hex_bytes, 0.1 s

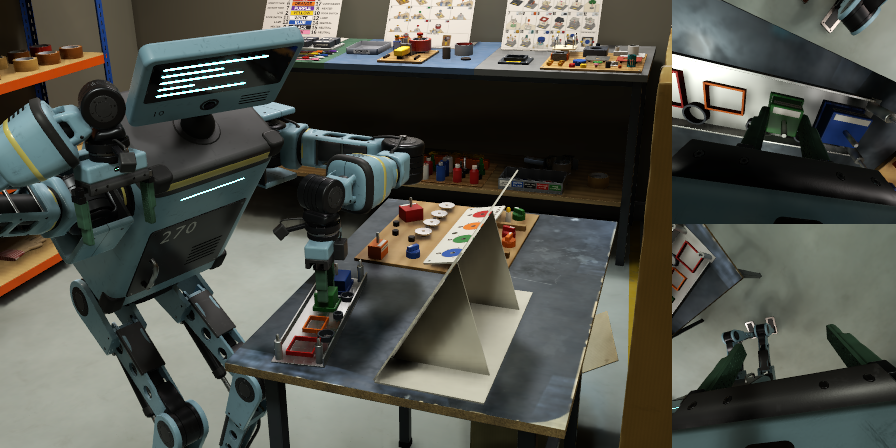R -383 498 1268, 0 100 0, -68 0 -74, 110. L -50 737 1477, 0 100 1, 25 -1 97, 39. Base. Camera 776, -1 37 93, 100 4 0

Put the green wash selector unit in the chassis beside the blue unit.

8008008008008008000008007FE80D800800800BB7800800800
